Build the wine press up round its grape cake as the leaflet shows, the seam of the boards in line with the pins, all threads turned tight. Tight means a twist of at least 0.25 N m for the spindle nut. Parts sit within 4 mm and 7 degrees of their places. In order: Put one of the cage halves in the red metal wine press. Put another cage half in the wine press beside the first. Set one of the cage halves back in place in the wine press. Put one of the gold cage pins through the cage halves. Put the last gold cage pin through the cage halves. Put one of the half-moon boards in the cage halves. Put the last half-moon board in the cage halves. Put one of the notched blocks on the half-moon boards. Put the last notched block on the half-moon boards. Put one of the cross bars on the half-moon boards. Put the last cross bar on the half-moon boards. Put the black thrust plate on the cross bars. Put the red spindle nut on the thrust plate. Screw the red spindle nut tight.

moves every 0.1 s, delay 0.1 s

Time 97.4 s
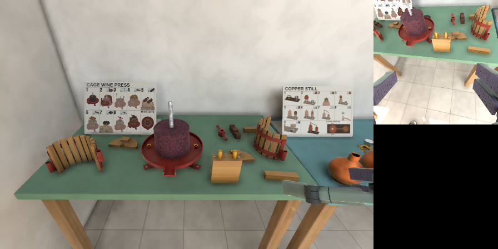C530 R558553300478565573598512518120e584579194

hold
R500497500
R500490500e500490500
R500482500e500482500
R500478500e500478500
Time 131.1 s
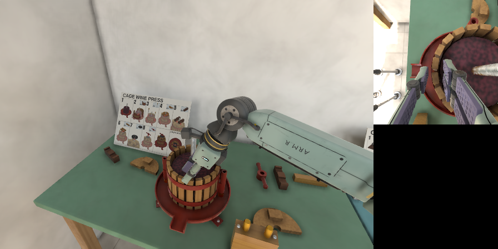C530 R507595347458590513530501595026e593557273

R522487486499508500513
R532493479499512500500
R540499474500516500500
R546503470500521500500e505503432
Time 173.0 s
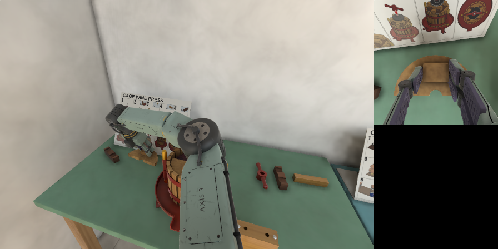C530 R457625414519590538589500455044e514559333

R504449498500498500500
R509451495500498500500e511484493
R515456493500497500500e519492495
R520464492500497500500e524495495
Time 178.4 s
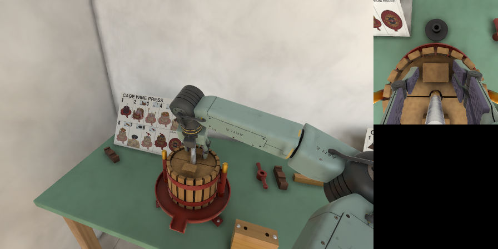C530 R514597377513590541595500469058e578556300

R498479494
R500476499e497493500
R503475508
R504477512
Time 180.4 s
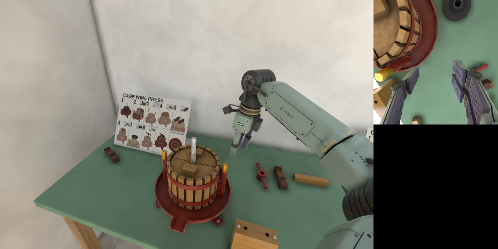C530 R553597378493600504560501580058e584561294

R524512500497469491500
R524512500498469491500
R523513500499470491500
R523513500500470490500
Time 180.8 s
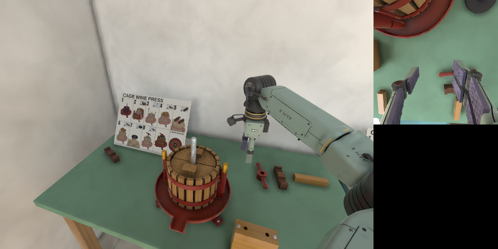C530 R563603378505600499517500598058e584559294

R524513501501469490500
R525513501502469491500
R524513501503470491500
R525513500504470491500
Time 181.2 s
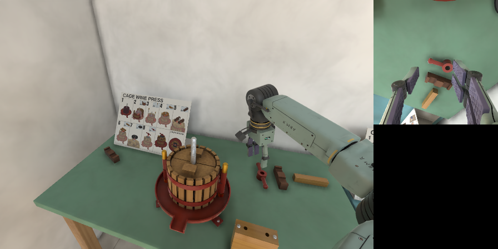C530 R574609379519598506471500596058e587560289

R527514500505469492500
R528515501506469493500
R529516501506469494500
R530517501507470494500
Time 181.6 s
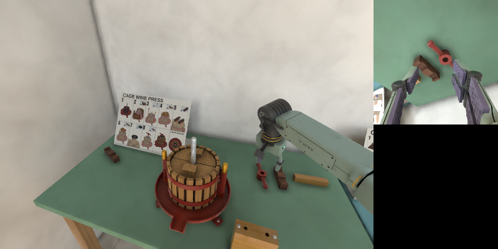C530 R585615379524594523431500572058e593565278

R533518501508470495500
R532518501508473497500
R531517501507478498500
R524513500505484498500
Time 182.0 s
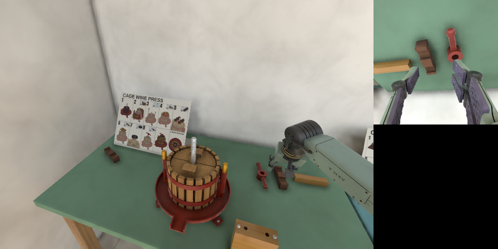C530 R599623379516589542407500536058e599575264

R516509500503491499500
R509505500501496499500
hold
R501500500500500500500
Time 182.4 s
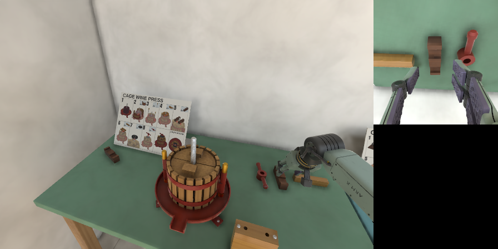C530 R607627379510587549402500520058e600581260

hold
hold
R500506502
R500512505
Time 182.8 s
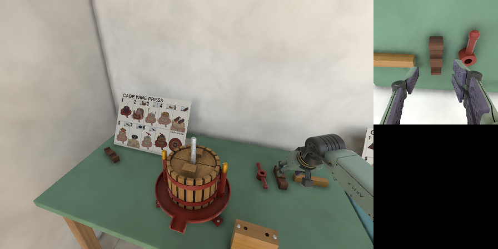C530 R607627379510587549402500520058e600581260

R501522508500499500500
R502528510
R502528510
R501523508501500500490
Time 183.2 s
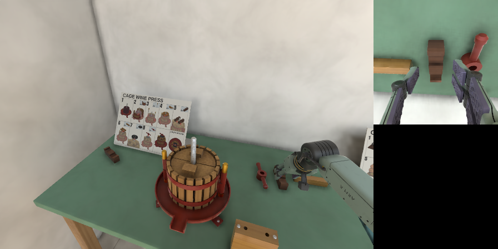C530 R608636383509587549402500519058e599585263

R501517506e498514505
R501512505
R500507502
hold
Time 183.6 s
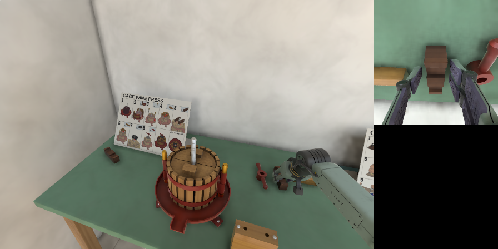C530 R608645386509587549402500519048e598591265

hold
R500500500500500500460
R500500500500500500460
R500500500500500500460
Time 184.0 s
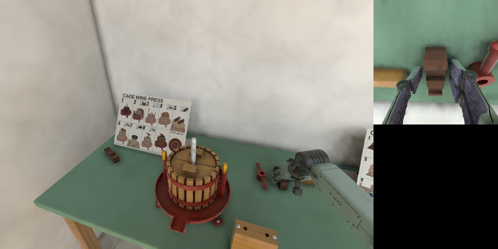C530 R608645386509586549402500519048e598591265

R500500500500500500460
R500500500500500500463
hold
hold
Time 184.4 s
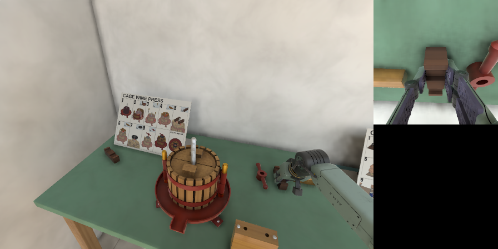C530 R608645386509586549402500519030e598591265

hold
R500499500
R500495500
R500490500
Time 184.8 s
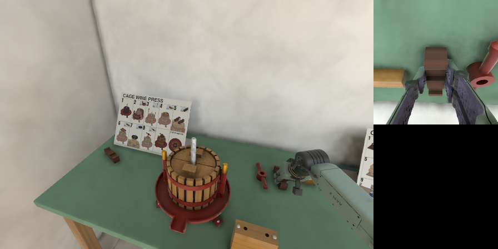C530 R608645386509587549402500519030e598591265

R500483500
R500478500
R500481500
R500488500
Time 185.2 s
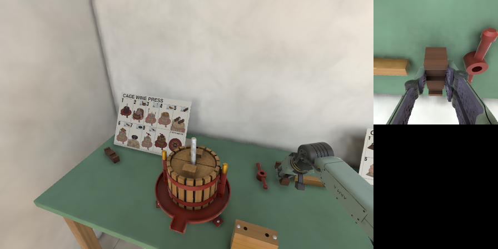C530 R608637386510586549402500519030e598587265

hold
R500498500
hold
hold
R500493500
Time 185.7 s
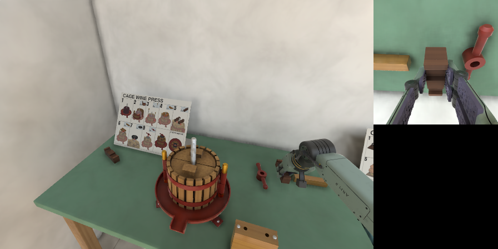C530 R608635386509587549402500519030e599586265

R498485501
R493474501500501500500
R486465502
R476460504
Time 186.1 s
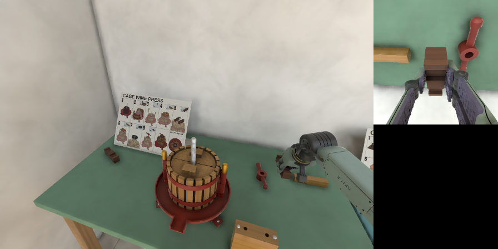C530 R606627386510586549402500520030e599582266

R466460506499501500500
R458461509
R452463509500501500500
R449468509
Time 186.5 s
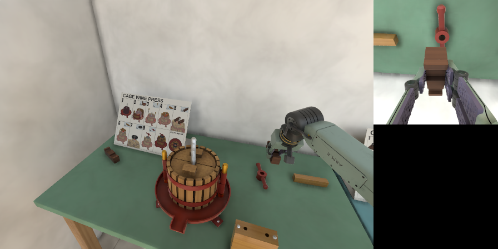C530 R593611389511587549402500521030e597571270

R448471509500502500500
R447472508e487482523
R446471505500501501500
R446472501500502501500
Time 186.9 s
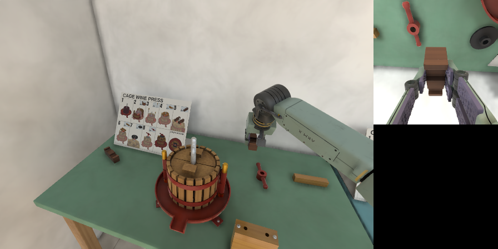C530 R567596393512587549403500523030e592561279

R447471498
R447471494500501500500
R447471490500502500500e484485519
R448471486e485492520
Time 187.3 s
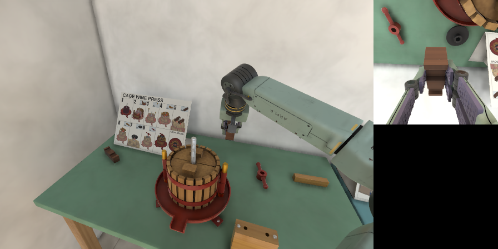C530 R546584392513587548403500526030e585551287

R449472483500501500500e483490519
R449472479500502500500e482493521
R451473476e480489519
R452475476499501500500
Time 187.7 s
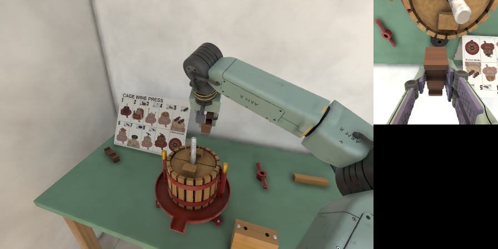C530 R521570383514586549404500529030e577547296

R452478475
R454485476500501500500
R460495479
R470509485500501501500
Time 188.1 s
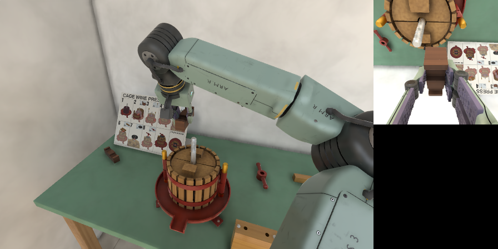C530 R500562372516586548405500530030e568538301

R480522490
R492535495
R502544497
R510545496
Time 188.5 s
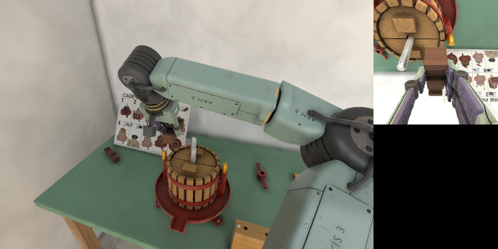C530 R493574368516586548405500531030e565538304

R515539495e518522496
R515527495
R511514496
R506506498
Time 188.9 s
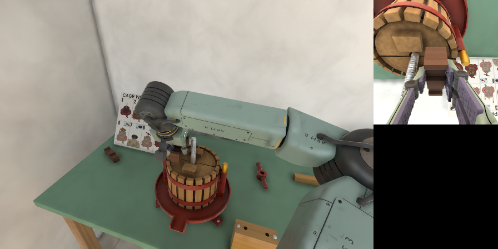C530 R498588366515586548405499531030e572547302

hold
hold
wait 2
R501501500
R501503500
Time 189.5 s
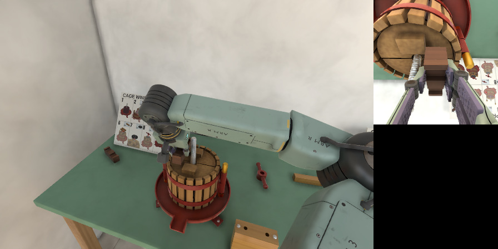C530 R500590366515586548405500531030e573548301

R500505500
R500505499
R500505499
R500504500
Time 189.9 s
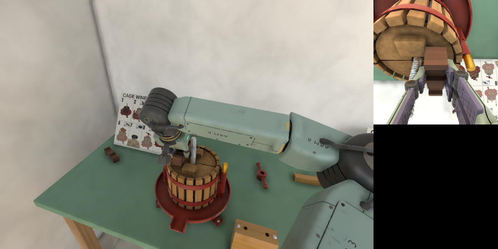C530 R500592366515586548405500531030e574548301

R500504500
R500505500
R500505500
R500505500
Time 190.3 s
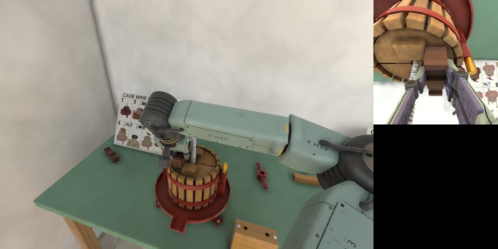C530 R500594366515586548405500531030e574549302

R500504500
R500504500
R500504500
R500504500
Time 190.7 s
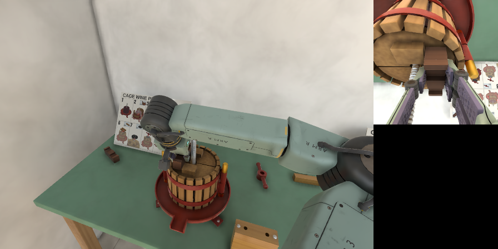C530 R500596366515586548405500531030e574550302

R500503500
hold
hold
R500501500500500500510
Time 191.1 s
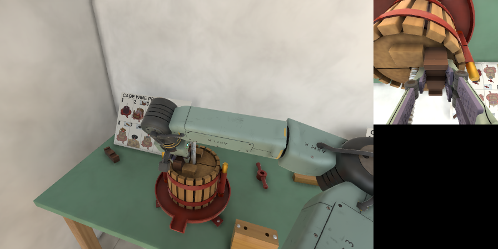C530 R500597366515586548405500531030e574550302

R500501500500500500504
hold
hold
R500497498
R499492496
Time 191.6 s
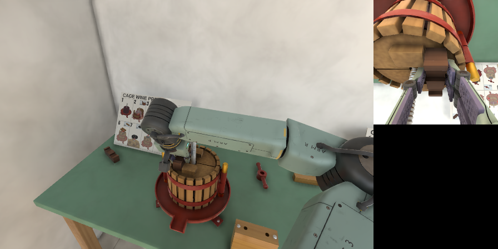C530 R500597366515586548405500531034e574550302

R497485494
R496478492
R490479495
R480485503
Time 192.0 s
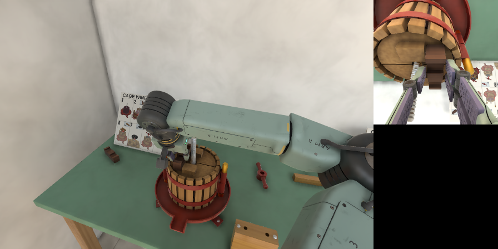C530 R499591363515586548405500530034e573547301

R471492508499501500522
R469500509499503500500
R466507509497507501500e465497527
R460512510494513503500e456500532
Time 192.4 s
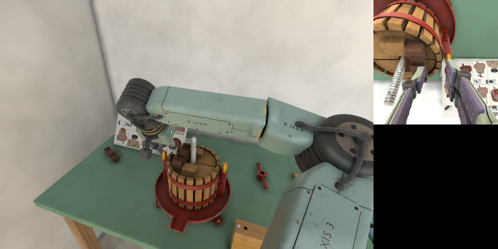C530 R488587366516587547406500533038e563543308

R456516511492519505500e449503533
R453518511490525506500e444508532
R455519511490527508500
R458519513491528510500
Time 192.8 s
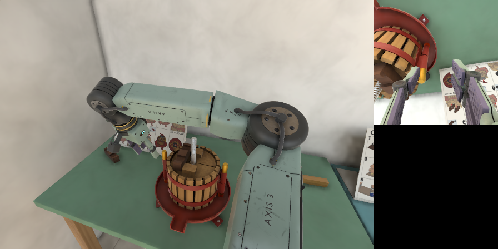C530 R469594370521593530418500558056e541544322

R463519515491529511500
R467518517493528512500
R468518519494528513500
R470517521495528513500
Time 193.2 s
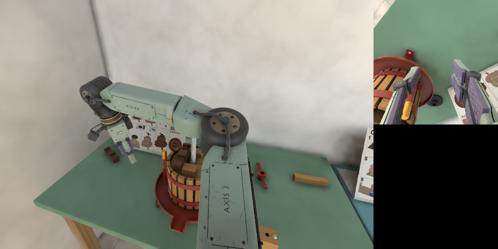C530 R452602377515599508451500587056e523552331

R472516523497528514500
R472517525499529515500
R474517528501529515500
R475516530502528514500
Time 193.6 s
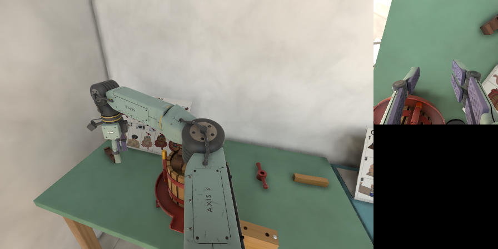C530 R439609387496600499493501600056e513561334

R476516532503529514500
R477517535505529514500
R476519540507528514500
R476519542508526513500
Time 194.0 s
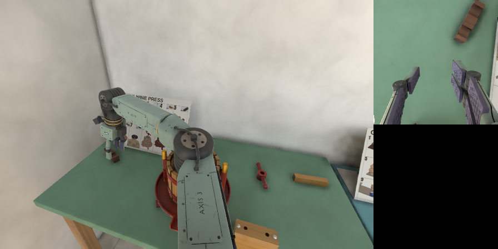C530 R428617400478597508536501593056e508568335

R478517540507523510500
R481515536506518508500
R486511528506511505500
R491508519504507503500
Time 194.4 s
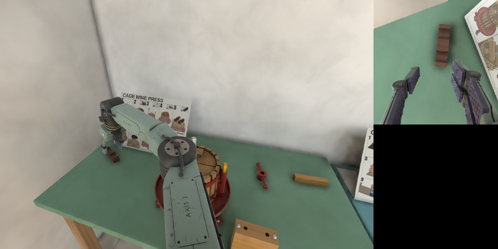C530 R418625417469592525565501576056e498574335

R495503512
R499500506502501501500
hold
hold
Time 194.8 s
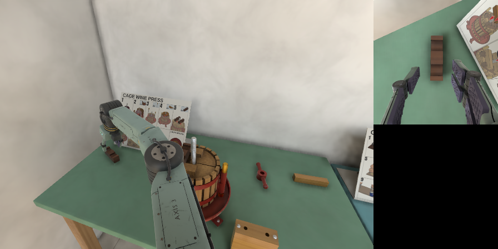C530 R415627422469590530570501571056e492576335

R500500500
R499503501
R498509502
R496517503
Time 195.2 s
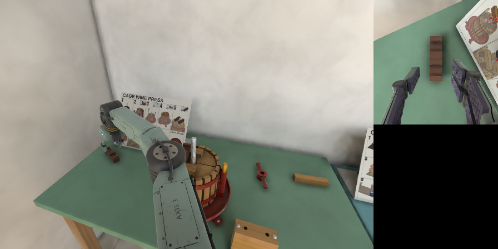C530 R415627422468590531570500571056e492576335

R494526506
R494530507
R494527505
R495519505501500500492
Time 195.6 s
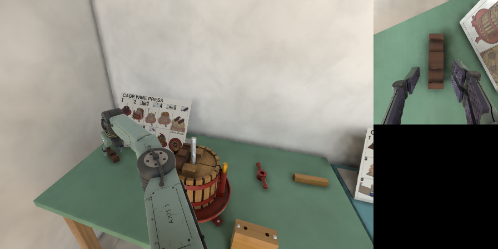C530 R413638425468590530570501571056e486582333

R496515504
R498510503
R499505501
hold
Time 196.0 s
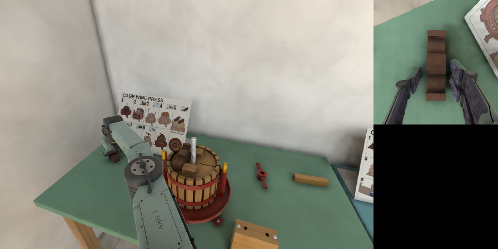C530 R411645426468590530570500572048e478586331

hold
R500500500500500500460
R500500500500500500460
R500500500500500500460
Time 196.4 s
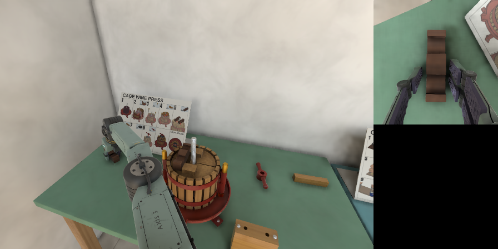C530 R411645426468590531570500571044e478586331

R500500500500500500463
hold
hold
R500497500
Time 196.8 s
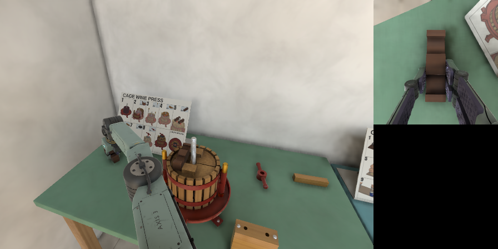C530 R411645426468590531570500571030e478586331

R500493500
R500487500
R500480500
R500479500
